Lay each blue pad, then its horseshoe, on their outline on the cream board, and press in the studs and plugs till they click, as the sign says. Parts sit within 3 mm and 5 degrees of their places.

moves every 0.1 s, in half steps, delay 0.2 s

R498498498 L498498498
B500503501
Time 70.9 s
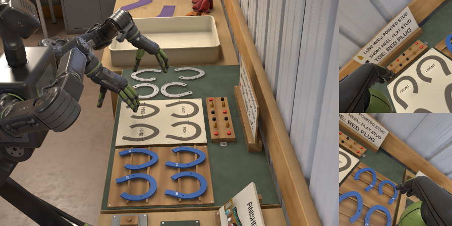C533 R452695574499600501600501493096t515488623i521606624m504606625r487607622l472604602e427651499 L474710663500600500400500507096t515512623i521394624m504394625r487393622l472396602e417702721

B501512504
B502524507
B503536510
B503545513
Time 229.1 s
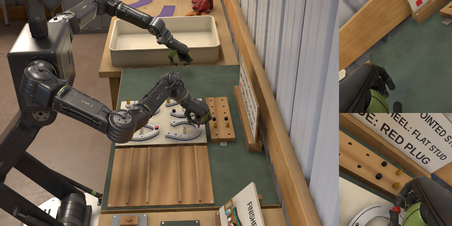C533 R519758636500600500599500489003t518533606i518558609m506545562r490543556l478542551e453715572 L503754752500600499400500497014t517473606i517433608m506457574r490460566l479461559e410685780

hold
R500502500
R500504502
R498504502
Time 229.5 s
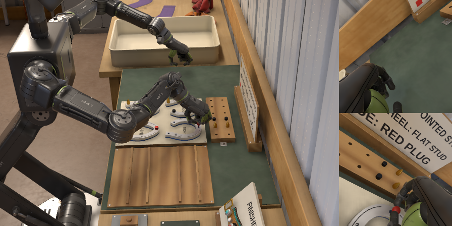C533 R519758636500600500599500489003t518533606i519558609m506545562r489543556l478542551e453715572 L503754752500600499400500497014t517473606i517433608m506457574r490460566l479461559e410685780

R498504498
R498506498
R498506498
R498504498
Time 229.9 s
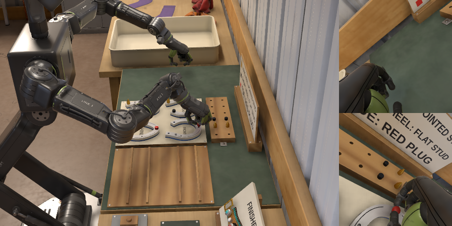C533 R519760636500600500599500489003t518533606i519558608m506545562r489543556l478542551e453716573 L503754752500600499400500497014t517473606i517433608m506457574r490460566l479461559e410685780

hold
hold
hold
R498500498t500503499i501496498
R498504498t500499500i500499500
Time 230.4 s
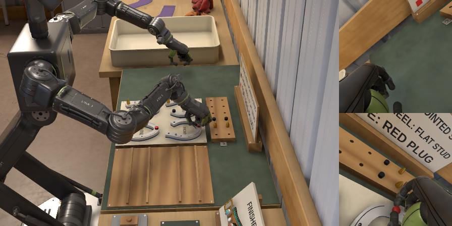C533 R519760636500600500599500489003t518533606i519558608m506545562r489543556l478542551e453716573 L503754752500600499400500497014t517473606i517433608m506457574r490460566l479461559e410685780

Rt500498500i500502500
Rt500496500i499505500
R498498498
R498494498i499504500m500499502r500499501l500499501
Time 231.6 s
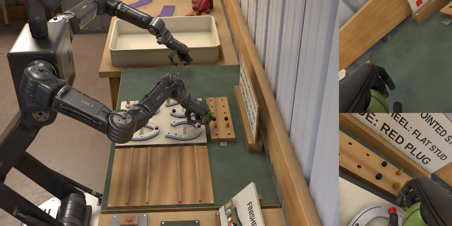C533 R519758636500600500599500489009t518530606i518564608m506544573r490539563l479539559e453715572 L503754752500600499400500497014t517473606i517433608m506457574r490460566l479461559e410685780

Ri501495500
Ri501495500
Rt500501500i501495500
Rt500502500i500495500
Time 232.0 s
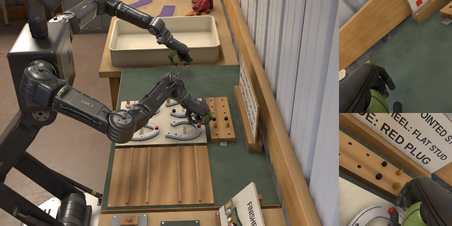C533 R519758636500600500599500489001t518535606i519558608m506544574r490540566l479539559e453715572 L503754752500600499400500497014t517473606i517433608m506457574r490460566l479461559e410685780

Rt500502500i500495500
Rt500503500
Rt499503500
Rt499504500
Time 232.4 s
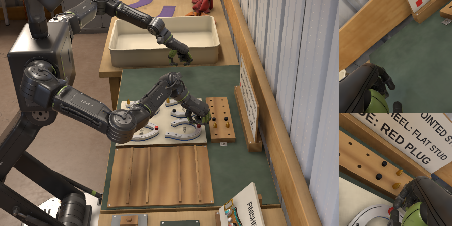C533 R519758636500600500599500489000t518537607i519552608m507544574r490540566l479539559e453715572 L503754752500600499400500497014t517473606i517433608m506457574r490460566l479461559e410685780

Rt500505500
R498506498t501502498i501497498
R498514498t501505496i501494496m500500497r500500497l500500497
R498518498t501502498i501496498l501500497
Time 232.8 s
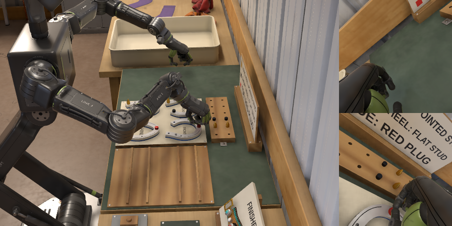C533 R519759636500600500599500489000t517540607i519552608m507544574r490540566l479539559e453715572 L503754752500600499400500497014t517473606i517433608m506457574r490460566l479461559e410685780

R498524496t501511494i502489494m500500497r500500497
R496530496t503521486i504481486m500500497r500500497l501501498e498506502
R496534496t505526481i506477481m500500497l500500497
R498536496m500500497r500500497l500500498
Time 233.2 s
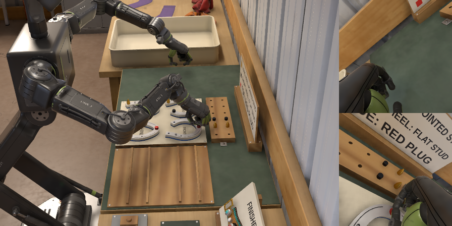C533 R519760636502600501599499489000t517540605i520550606m507544570r490540563l479539556e453716572 L502753752500600499400500497014t517473606i517433608m506457574r490460566l479461559e410684780

R499532494m500500497r500500497l500500498
R497516494m500500497l500501498
R497496494m500500497r500501497
R497476494m500500497l500501498
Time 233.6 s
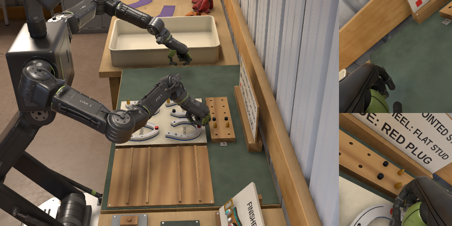C533 R519760636501600501599499489000t517541605i520550606m507544566r490540559l479540553e453716572 L502754752500600499400500497014t517473606i517433608m506457574r490460566l479461559e410684780

R496460496t506525480i506477480m500501498
R494466499500500498500t504521485i504482485r500501499l500501499
R496484498t504520486i504483486r499502500l500501500
R498496498m500500501
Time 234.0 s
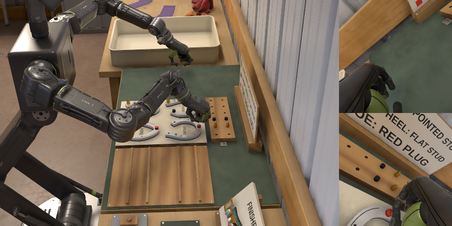C533 R519754636500600500599500489000t517541606i520550607m507545563r490541557l478541551e454713572 L503754752500600499400500497014t517473606i517433608m506457574r490460566l479461559e410684780

Rt504521485
Rt504521484i504481484l501500501
Rt504521485i504482485m500500499r500501499l500500499
Rt504517488i504486488m500500497r500501498l500501498
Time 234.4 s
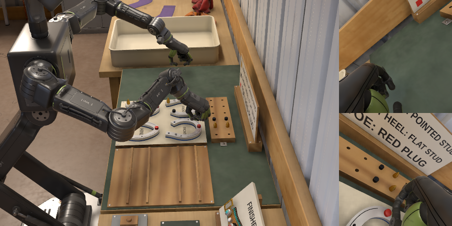C533 R519754636500600500599500489000t517541606i520550607m507545564r489543557l478541552e454713572 L503754752500600499400500497014t517473606i517433608m506457574r490460566l479461559e410684780

Rt503513491i503489491
Rt502509493i502492494m500501497r500501498l500501498
Rt502507495i502495496m500501497r500501498l500501498
R502498498t502504496i502497497m500500498
R516494500500506500500t501498498i500503499m500499503r500499502l500499501
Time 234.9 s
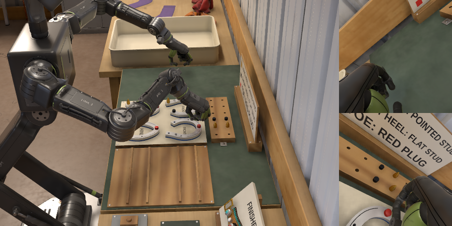C533 R519754636501600500599499489000t517541606i519550607m507545560r490544555l478543549e454713572 L503754752500600499400500497014t517473606i517433608m506457574r490460566l479461559e410684780

R534490501500512500500t500489500i497512501m500496508r500497506l502497507
R554492503500518500500t499484502i496518502m500498510r500497510l501496509
R564500504500520500500t499486503m499500511r500498508l501498506
R554514503500518498500t500493501
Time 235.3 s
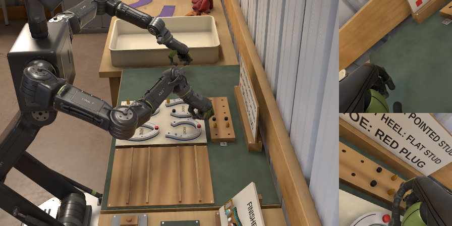C533 R524753636500600500599500483000t518535605i520558607m507543565r490542558l478540553e456712578 L503754752500600499400500497014t517473606i517433608m506457574r490460566l479461559e410684780

R532526499500512498500t500499500i499502500r500500502l500500502e507498535
R514530497i499500500m500500502r500500502
R502526496t500501500i500499500
R498516498t500501500i500499500l501500501
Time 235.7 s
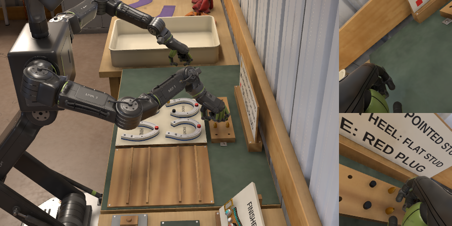C533 R535757637500600500596500472016t517525606i518569608m506544574r490540565l478539558e458711586 L503754752500600499400500497014t517473606i517433608m506457574r490460566l479461559e410685780

R498504500i500499500l501500501
hold
Rt500501500i500499500
R496500498t500504500i500495500
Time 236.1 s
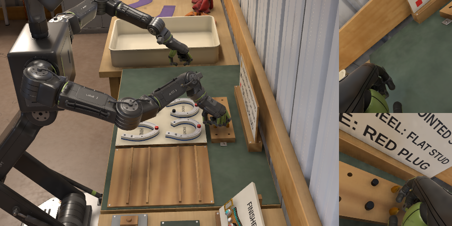C533 R535761637500600500596500472014t517526606i517568608m506543574r490540566l479539559e458712587 L503754752500600499400500497014t517473606i517433608m506457574r490460566l479461559e410685780

R496506498
R496508500t500504500i500495500
R496506500i501495500
Ri501495500
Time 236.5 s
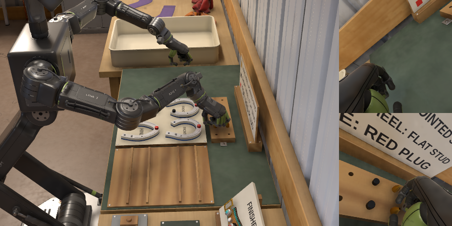C533 R535762637500600500596500472009t517529607i518564608m506543574r490540566l479539559e457713587 L503754752500600499400500497014t517473606i517433608m506457574r490460566l479461559e410685780

Rt501502500i501495500
Rt500503500i500495500
R498496498t500504500i500499500
Rt500502499i500496498
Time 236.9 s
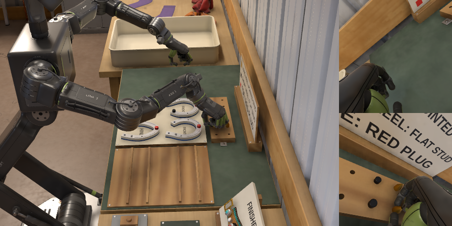C533 R535762637500600500596500472004t518532607i519558608m506543574r490540566l479539559e457713587 L503754752500600499400500497014t517473606i517433608m506457574r490460566l479461559e410685780

Rt501507495i502491494m500500497r500500497l500500498
R498496498t502512493i503486491
R498492498t501514492i503485490m500500497r500500497l501500497
R498484498t501515492i503483490m500500497r500500497
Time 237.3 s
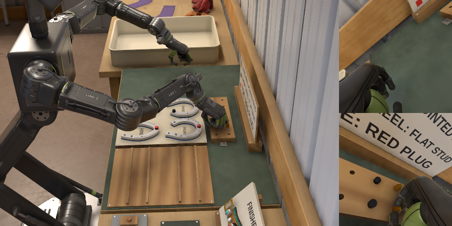C533 R535762637500600500596500472002t518534606i518558608m506543573r490540565l479539558e457713587 L503754752500600499400500497014t517473606i517433608m506457574r490460566l479461559e410685780

R496470498t501513494i503485492m500500497r500500497l501501497
R490460497t501508496i501490494m500500497r500500497
R465458491500498500500t501507496i501491494m500500497r500500497l500500498
R439462484500494500500m500500497r500501497l500500498
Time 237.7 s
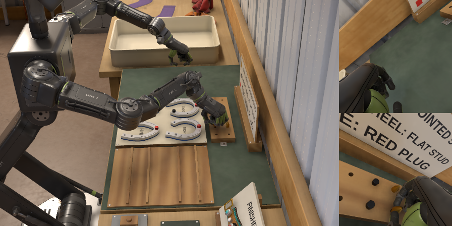C533 R534758637501600500596499472002t517534606i518557609m506543569r490540561l479540555e458711586 L503754752500600499400500497014t517473606i517433608m506457574r490460566l479461559e409685780

R420474478500490500500t500508496i502490494m500500497l500500498e483502432
R410486475500490500500t501510495i503488493m500500497r500501498l500501498e479506432
R406496475500490502500t501512494i503487491m500501498r500501498e474512435
R404500475500490502500t501513493i501486490m500501498l500501499e472512439
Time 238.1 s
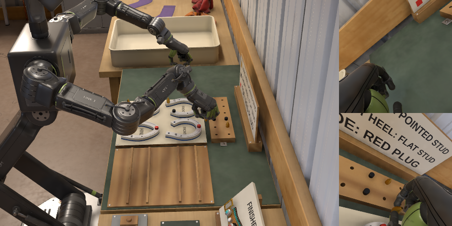C533 R521751634501600500597499477002t518534606i518557609m506543565r490541558l479540552e454712572 L503754752500600499400500497014t517473606i517433608m506457574r490460566l479461559e410684780

R408500477500490502500t502515492i499485489m500501499r499501499l500501499
R410504477500490502500t502517491i502483488m500501499r499501499
R418510478502490502500
R432516481500492502500
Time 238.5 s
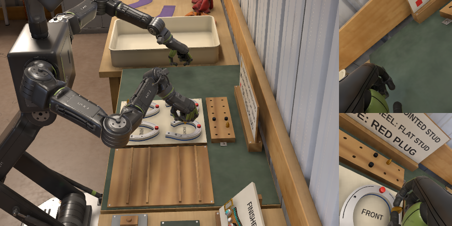C533 R501751629502600500599498484002t518534607i519557609m506544563r490542556l478541551e448714560 L503754752500600499400500497014t517473606i517433608m506457574r490460566l479461559e410685780

R463526490500496502500r500501500
R486530497t502514492i503485489
R498520498t501510495i501489493r500501499l500501500
Rt501507496i502491494
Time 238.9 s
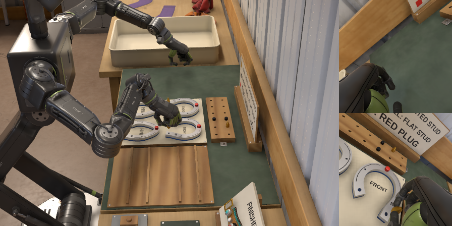C533 R490756626501600500599499489002t518534607i519557609m506545563r490543556l478541551e443718555 L503754752500600499400500497014t517473606i517433608m506457574r490460566l479461559e410685780

Ri502491494
hold
hold
R498500500
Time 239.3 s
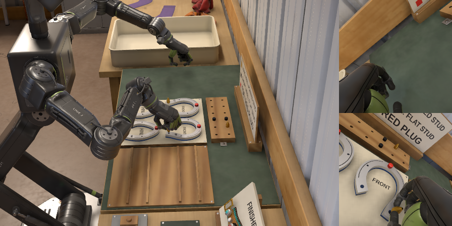C533 R490757626501600500599499489003t518533607i519557609m506545563r490543555l478542550e443718555 L503754752500600499400500497014t517473606i517433608m506457574r490460566l479461559e410685780

R500504502
R498504502
R498504500
R498506498
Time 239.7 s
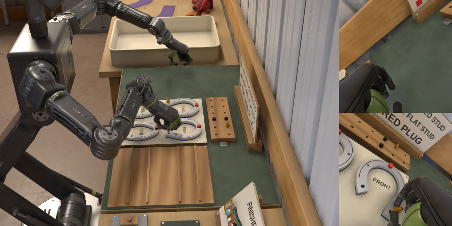C533 R490758627500600500599500489003t518533607i518557609m506545563r490543555l478542550e443719555 L503754752500600499400500497014t517473606i517433608m506457574r490460566l479461559e410685780

R498508498
Re502494500
hold
hold
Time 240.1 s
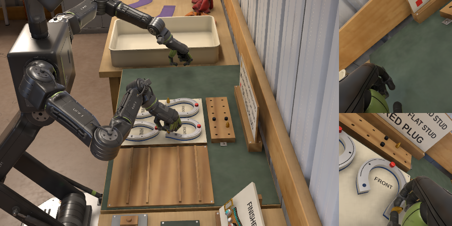C533 R490760627500600500599500489003t518533606i518557609m506545563r490543555l478542550e443719555 L503754752500600499400500497014t517473606i517433608m506457574r490460566l479461559e410685780

hold
R498502500t500505498i502493496
R498506500t500501499i500498499
Rt500499500i499501500
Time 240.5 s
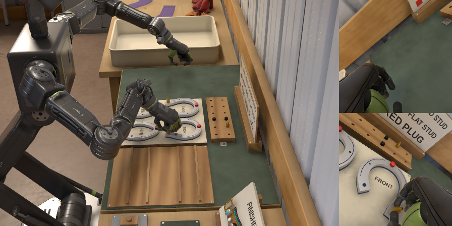C533 R490760627501600500599499489003t518533606i518557609m506545563r490543555l478542550e443718555 L503754752500600499400500497014t517473606i517433608m506457574r490460566l479461559e410685780

Rt500496500i499504500
R498498498t500494501i499505499
R498494498t500496500i500504500
R498486498t500500499i500503500m500499505r500499502l501498502
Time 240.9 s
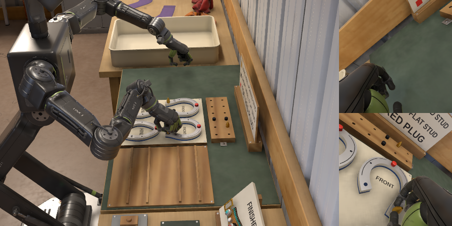C533 R490761627500600500599500489006t518531606i518560609m506545563r490543555l478542550e443719555 L503754752500600499400500497014t517473606i517433608m506457574r490460566l479461559e410685780

R498476498t500502500i500502500m500498507r500498506l501497504
R498472498i500501499m500498508r500498504l500498504
R498472496m500500506r500499507l501499506
R498480496m500501504r500499505
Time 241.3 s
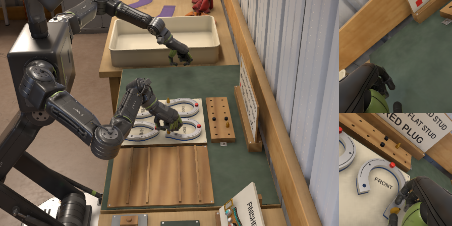C533 R490757627501600500599499489009t518530607i518564608m506543568r490542559l478540553e444717555 L503754752500600499400500497014t517473606i517433608m506457574r490460566l479461559e410685780

Rm500501503r500499505l501500504
Rr500500502l500500502
Rm500500501r500500501
Rt499505499i500495500
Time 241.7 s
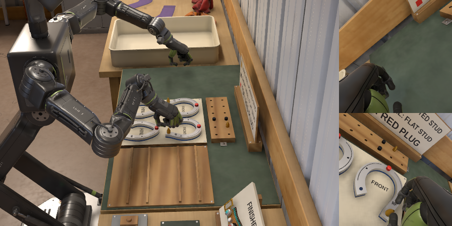C533 R490754627501600500599499489009t518530607i518564608m506544574r490540566l479539559e444716555 L503754752500600499400500497014t517473606i517433608m506457574r490460566l479461559e410685780

hold
Ri501495500
Rt500502500i501495500
Ri500495500
Rt500501500i500495500
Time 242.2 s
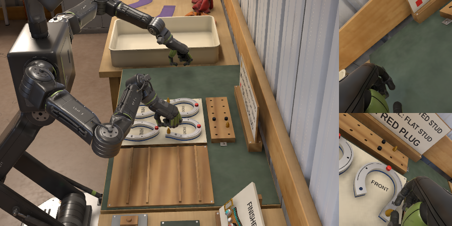C533 R490754627501600500599499489001t517535606i518559608m506544574r490540566l478539559e444716555 L503754752500600499400500497014t517473606i517433608m506457574r490460566l479461559e410685780

Rt500502500i500495500
Rt500503500
Rt500503500
Rt500504500i500498499
